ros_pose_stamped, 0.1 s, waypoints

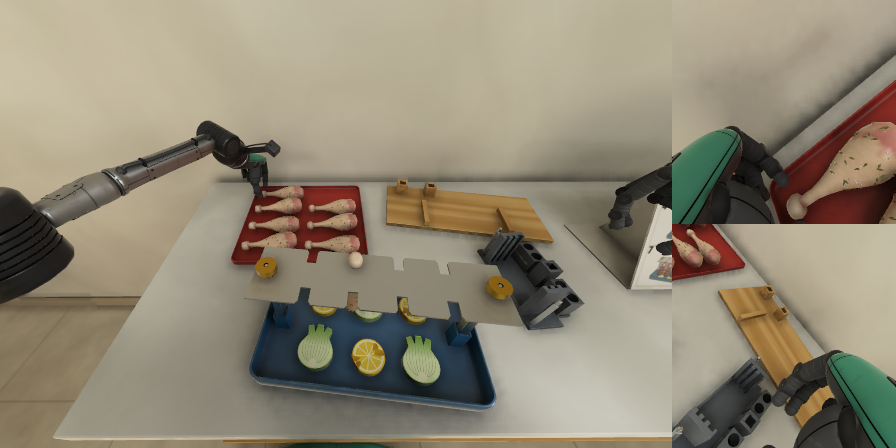R 386 -416 210, -1 0 -100, 94 33 -1, 35, tips 15 22 124, 23 72 125, 6 71 125, -10 40 66, -21 39 60. L 728 213 35, 0 -1 -100, -100 7 0, 21, tips 15 -22 124, 15 -72 125, 6 -44 74, -10 -40 66, -21 -39 60. Base. Head 0 34. Camera 160 0 443, 72 0 -69, 0 -100 0
right_pose: {position: {x: 0.3862, y: -0.4159, z: 0.2103}, orientation: {x: -0.579, y: -0.816, z: 0.001, w: 0.003}}
right_gripper: {position: 0.0346}
right_thumb: {thumb_x: 0.0149, thumb_y: 0.0219, thumb_z: 0.1241}
right_index: {index_x: 0.0235, index_y: 0.0716, index_z: 0.1253}
right_middle: {middle_x: 0.0061, middle_y: 0.0714, middle_z: 0.1252}
right_ring: {ring_x: -0.0098, ring_y: 0.0403, ring_z: 0.0661}
right_little: {little_x: -0.0211, little_y: 0.0390, little_z: 0.0597}
left_pose: {position: {x: 0.7284, y: 0.2125, z: 0.0355}, orientation: {x: 0.683, y: -0.730, z: 0.003, w: 0.001}}
left_gripper: {position: 0.0210}
left_thumb: {thumb_x: 0.0150, thumb_y: -0.0218, thumb_z: 0.1244}
left_index: {index_x: 0.0148, index_y: -0.0719, index_z: 0.1254}
left_middle: {middle_x: 0.0065, middle_y: -0.0438, middle_z: 0.0740}
left_ring: {ring_x: -0.0098, ring_y: -0.0403, ring_z: 0.0662}
left_little: {little_x: -0.0214, little_y: -0.0389, little_z: 0.0597}
base: {forward: 0.0000, left: 0.0000, turn_left: 0.000}
head: {pan: 0.002, tilt: 0.601}

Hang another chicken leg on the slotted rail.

right_pose: {position: {x: 0.3865, y: -0.4162, z: 0.2103}, orientation: {x: -0.580, y: -0.814, z: 0.002, w: 0.004}}
right_gripper: {position: 0.0354}
right_thumb: {thumb_x: 0.0149, thumb_y: 0.0211, thumb_z: 0.1242}
right_middle: {middle_x: 0.0062, middle_y: 0.0718, middle_z: 0.1252}
right_ring: {ring_x: -0.0099, ring_y: 0.0400, ring_z: 0.0656}
right_little: {little_x: -0.0209, little_y: 0.0389, little_z: 0.0597}
left_pose: {position: {x: 0.7283, y: 0.2121, z: 0.0237}, orientation: {x: 0.684, y: -0.730, z: 0.003, w: 0.001}}
left_gripper: {position: 0.0102}
left_thumb: {thumb_x: 0.0151, thumb_y: -0.0292, thumb_z: 0.1244}
left_index: {index_x: 0.0149, index_y: -0.0636, index_z: 0.1255}
left_middle: {middle_x: 0.0065, middle_y: -0.0439, middle_z: 0.0741}
left_ring: {ring_x: -0.0099, ring_y: -0.0404, ring_z: 0.0654}
left_little: {little_x: -0.0207, little_y: -0.0390, little_z: 0.0590}
base: {forward: 0.0002, left: 0.0000, turn_left: 0.000}
head: {pan: -0.001, tilt: 0.601}
